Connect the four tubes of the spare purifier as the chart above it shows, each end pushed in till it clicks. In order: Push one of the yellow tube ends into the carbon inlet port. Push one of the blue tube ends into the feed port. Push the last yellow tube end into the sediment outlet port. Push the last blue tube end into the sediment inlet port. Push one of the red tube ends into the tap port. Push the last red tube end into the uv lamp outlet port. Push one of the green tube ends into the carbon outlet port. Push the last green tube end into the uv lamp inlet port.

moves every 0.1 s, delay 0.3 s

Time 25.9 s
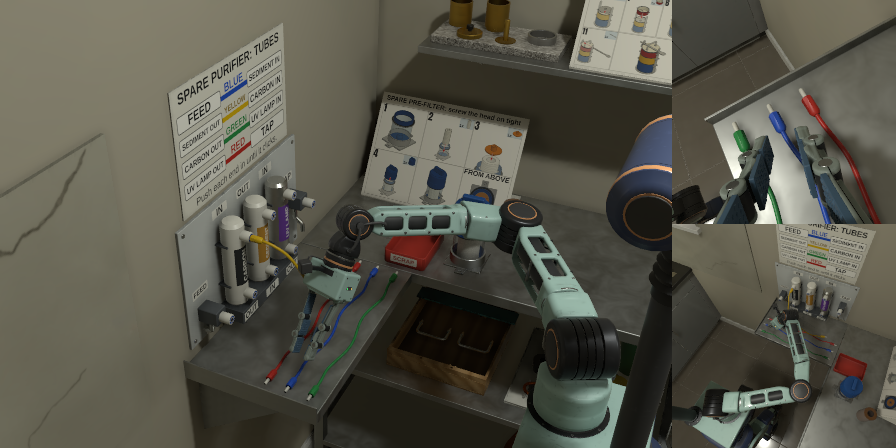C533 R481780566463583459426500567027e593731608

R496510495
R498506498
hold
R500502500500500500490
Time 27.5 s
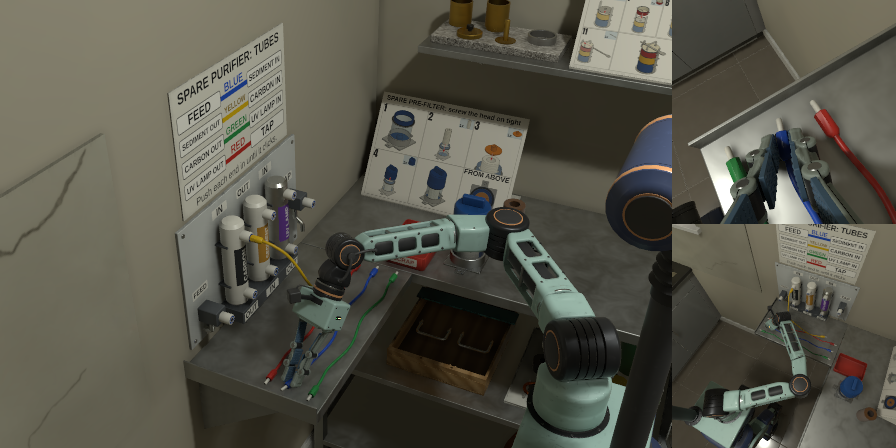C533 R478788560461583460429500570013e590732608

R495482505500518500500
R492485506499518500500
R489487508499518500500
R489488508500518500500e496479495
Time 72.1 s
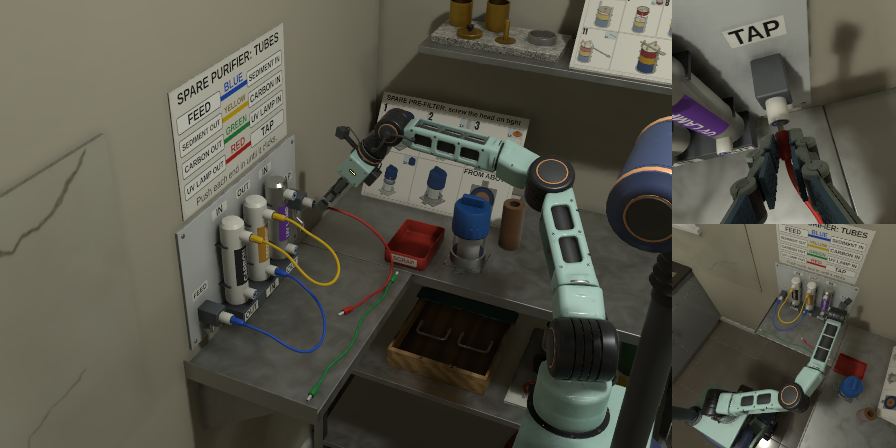C533 R495746662448582525543500590013e606700602

R488500506
R487500506
R488500506
R492500504
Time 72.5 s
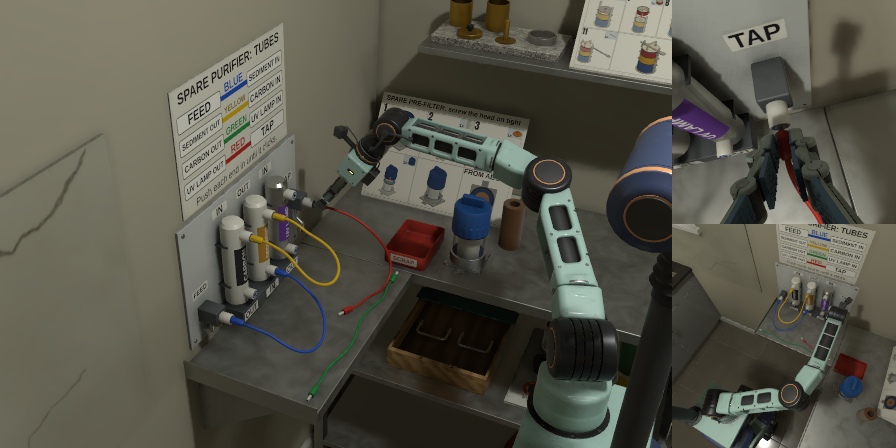C533 R493746663449582524543500591013e603701602

R497500502
R502500499
R502500499
hold
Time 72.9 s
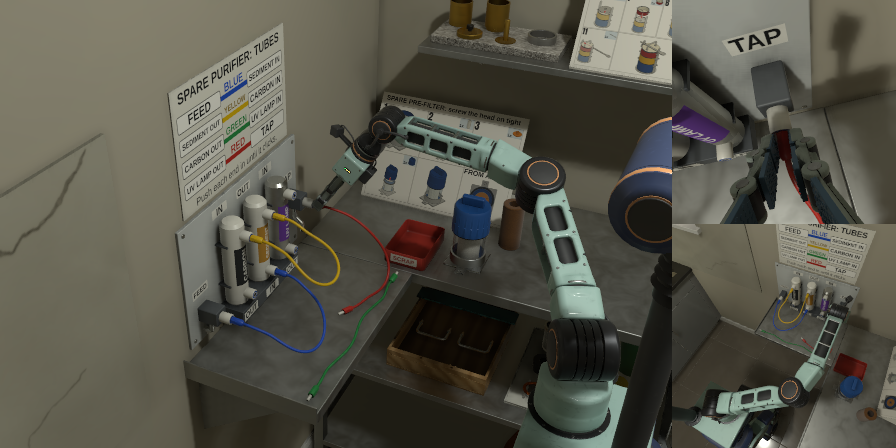C533 R492746663449583524543500590013e602701602

hold
hold
R502499499500500500513
hold
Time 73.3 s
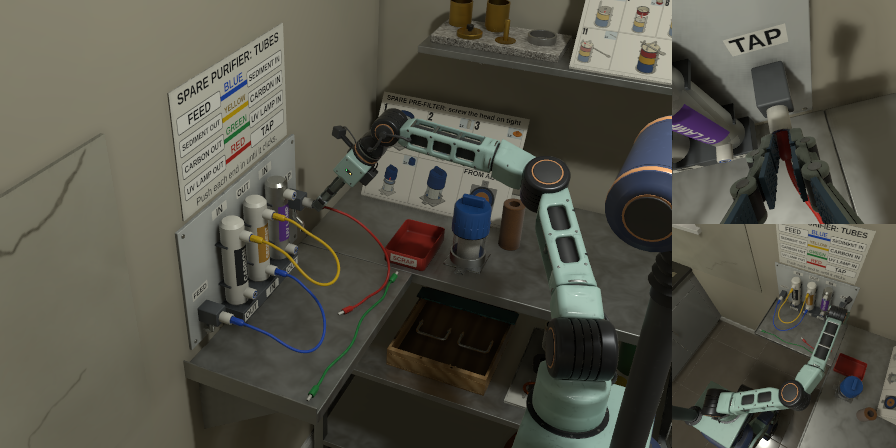C533 R492746663448581525543500590013e604700602

R501499499
hold
R501498499
R505494498
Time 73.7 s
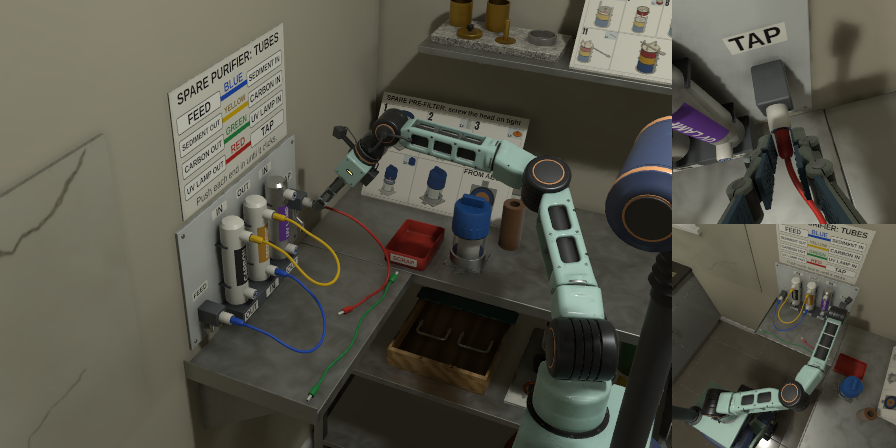C533 R493746663448581525543500590027e605700602

R510488495500499500500
R515482491499498500500
R520479485499495500500
R525479479500491499500
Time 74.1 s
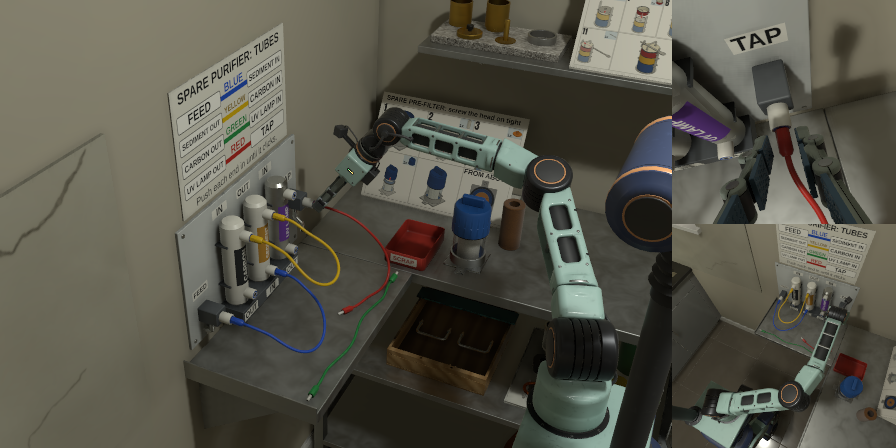C533 R494744662448581525543500590027e607699601

R527483474500486499500
R527490470499483499500e530507498
R525503469499483499500e529514501
R523518468499483499500e530519501
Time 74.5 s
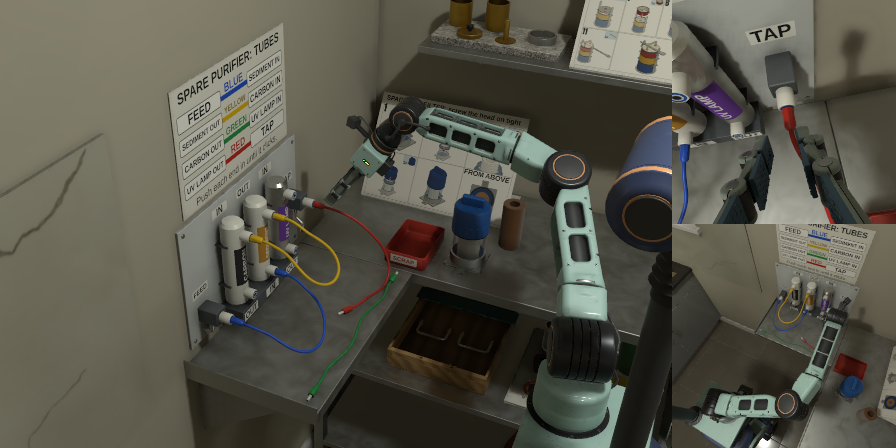C533 R504735655446582520534499594027e618695599

R520531468499483499500e528522502
R518539469499483499500
R516542473499483499500
R515545477499483499500
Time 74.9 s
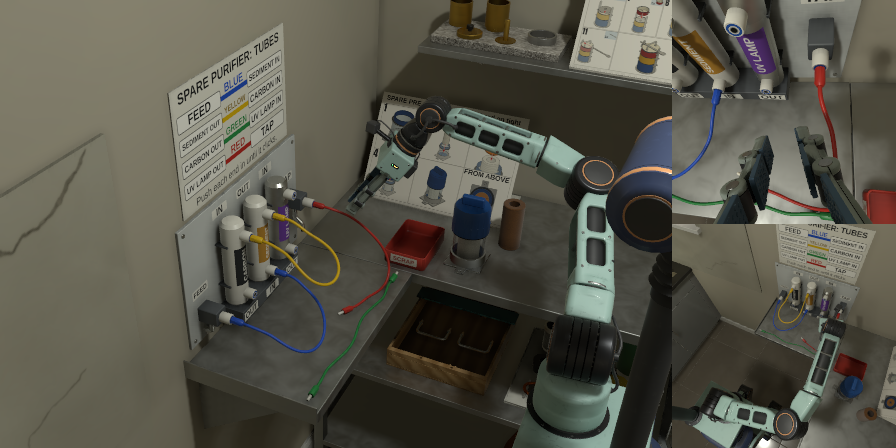C533 R514739641444582506509499600027e631702599

R512545483499484499500
R510545488500484499500
R507537492500486499500
R505526494500491499500
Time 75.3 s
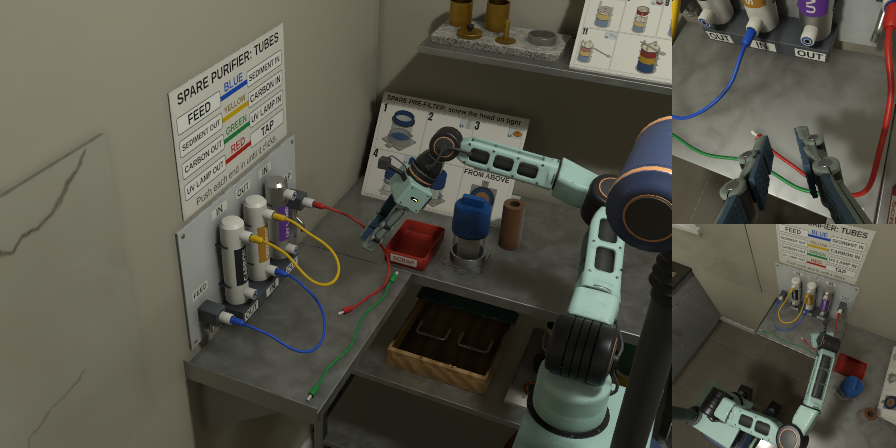C533 R521757630445583492485500599027e639715601

R503514496500495500500
hold
hold
hold
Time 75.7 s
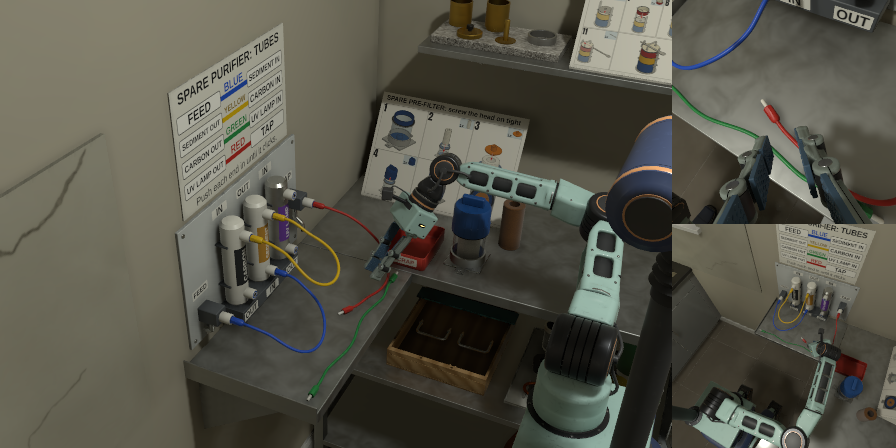C533 R524771627447583482468500595027e639723602

hold
R495505498500499500500
R490511495500498499500
R482518491500497499500
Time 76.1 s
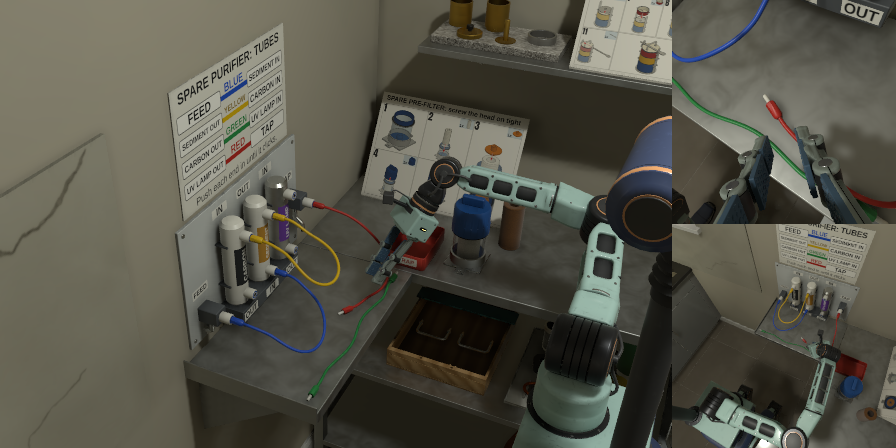C533 R524772627447583482467500594027e639723602

R476523488500496500500
R476526488499496500500
R478524489500497500500
R484520492500498500500e488512504
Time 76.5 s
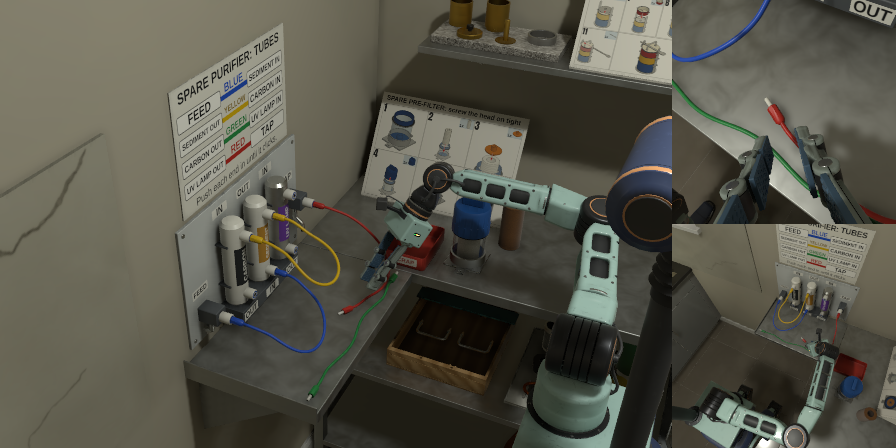C533 R518777624449584480463500593027e633726605

R490516494e491511503
R495511498
R497506498
hold
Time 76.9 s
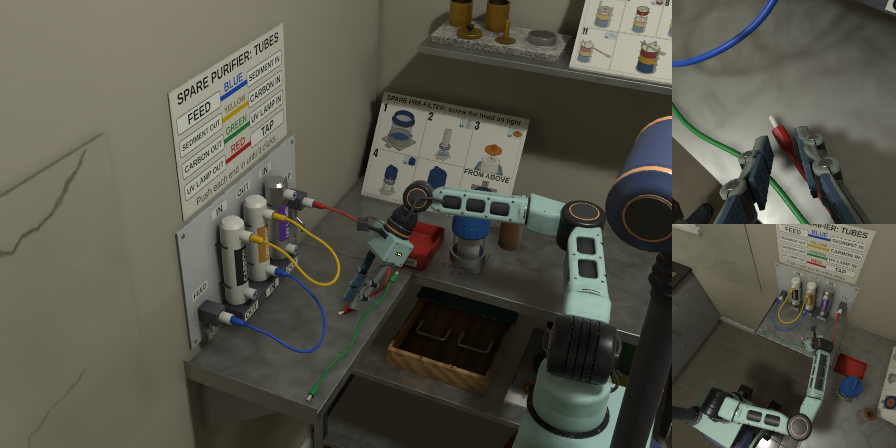C533 R510787620450584477459501591027e627731607

R499503499500499500500
R499503499500499500497
R499503499500500500490
R499503499500500500490
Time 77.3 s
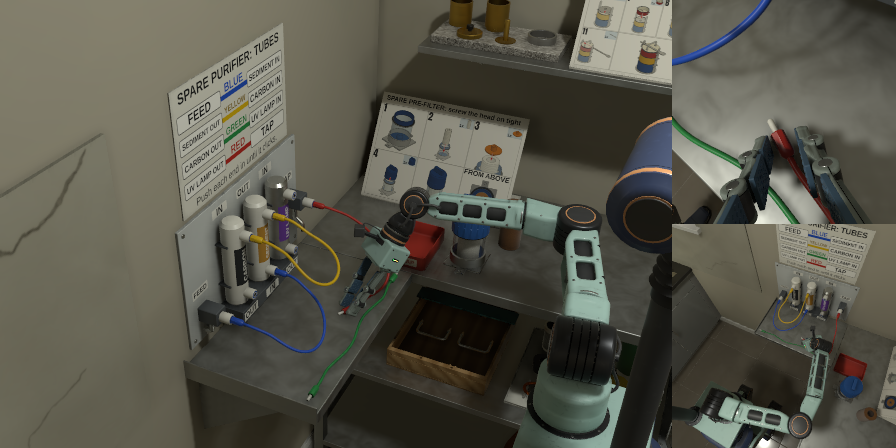C533 R509789619450583477460500591027e627731607

R499502500500500500490
R500502500500500500492
R500502500500500500485
hold
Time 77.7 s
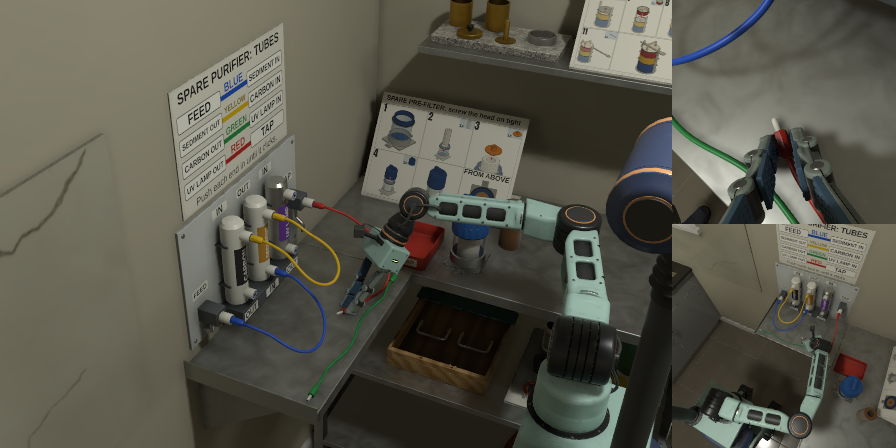C533 R509789619450583477459500591016e627732607

hold
hold
hold
hold
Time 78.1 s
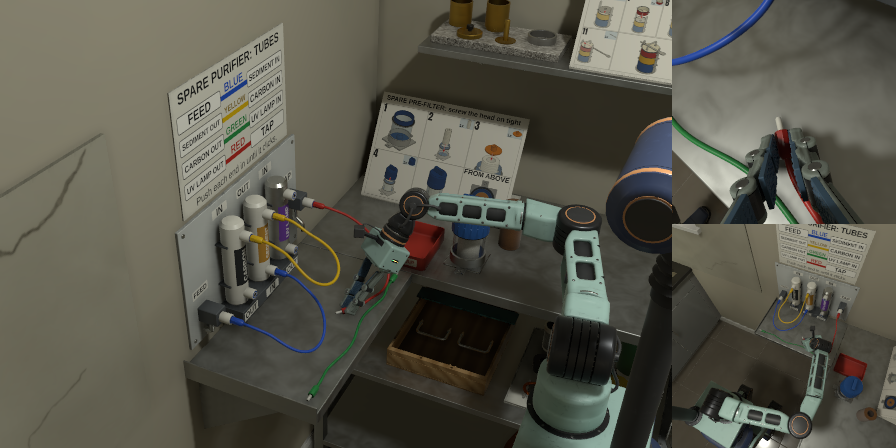C533 R509789619449583477459500591014e627732607

R500497500500502499500
R500491501500506499500
R499481503500511500500
R497476506500515501500
R492476510500517500500
R488479514500518500500
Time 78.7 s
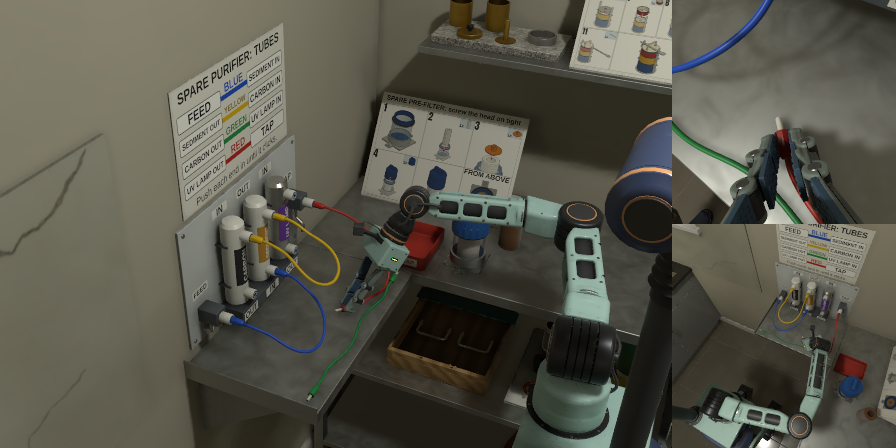C533 R508785620448584482467500595013e628727606

R486481515500518500500
R486482516500518500500e489478498
R486482517500519500500e488477497
R485483517500519500500e485475496
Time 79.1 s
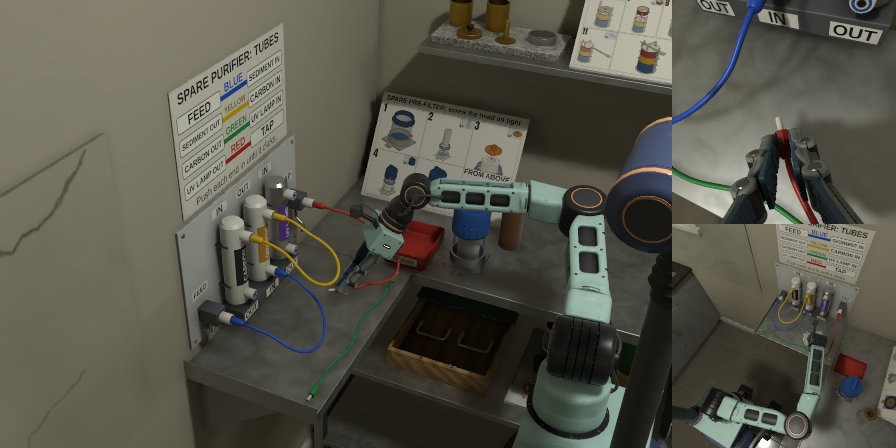C533 R504776625445584496494500600014e627716605

R485483517501519500500e482475495
R484485516501519500500
R481489515500518500500
R480494513500516500500
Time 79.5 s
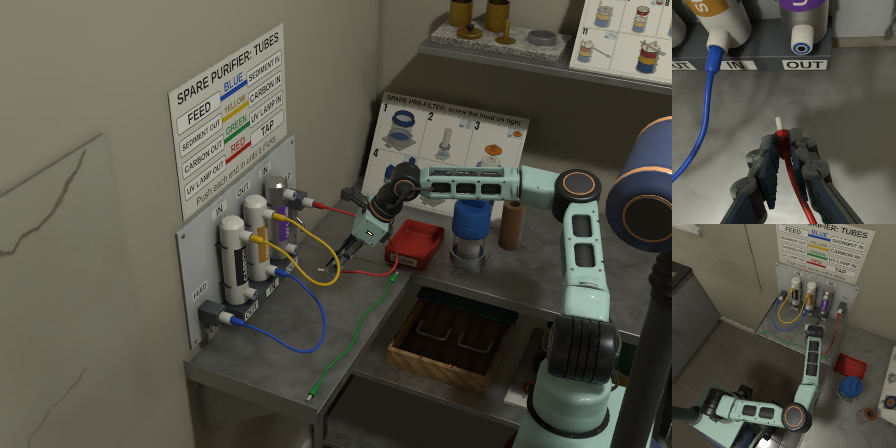C533 R498768633447584512522501598014e620706603

R484497510501512500500
R489498506501507501500
hold
R499500501500501500500
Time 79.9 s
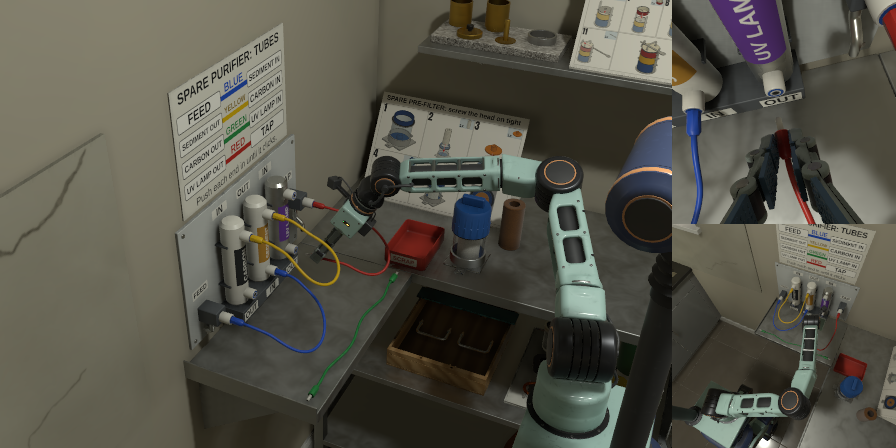C533 R490765638451584524544500590014e609699601

hold
hold
R497501501501499500500
R494501502501498500500
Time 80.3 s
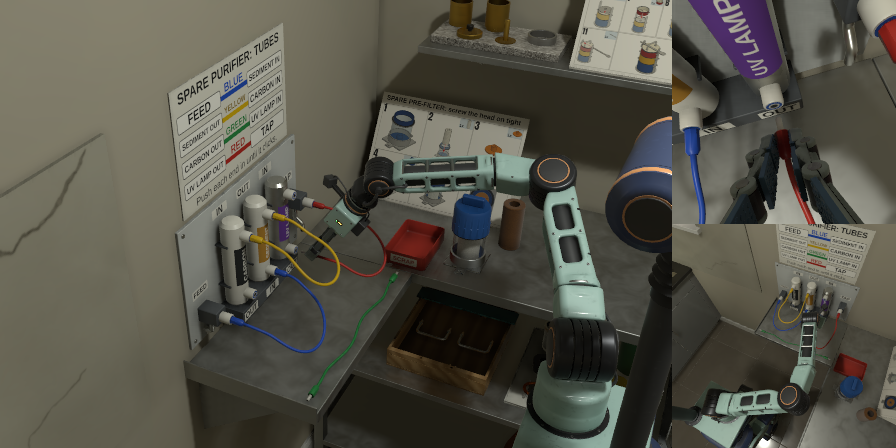C533 R488765639451584525547500588014e607699601

R493500503
R494500503
R493500503
R493500504
